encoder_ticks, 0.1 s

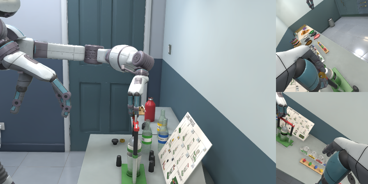R joints -1 65 59 129 79 -97 17, 432 -542 445, 0 0 -100, 100 0 0, 119, tips 21 -14 152, 30 130 154, 6 130 155. L joints 103 23 -84 81 110 -66 -48, 728 -96 292, 1 -1 -100, 17 99 -1, 18, tips 23 -38 153, 31 -75 154, 6 -77 155. Torso joints 510. Base. Camera 658 -1318 702, 7 97 -25, 100 -6 4
2032,2785,2715,3517,2945,939,2240,119,21,-14,152,30,130,154,6,130,155,3217,2311,1095,2966,3305,1298,1502,18,23,-38,153,31,-75,154,6,-77,155,510,0,0,2048

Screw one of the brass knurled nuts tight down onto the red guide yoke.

2031,2784,2715,3516,2945,939,2239,119,21,-14,152,30,130,154,6,130,155,3206,2267,1118,2888,3356,1184,1325,3,24,-65,144,29,-62,149,7,-67,151,510,0,0,2048
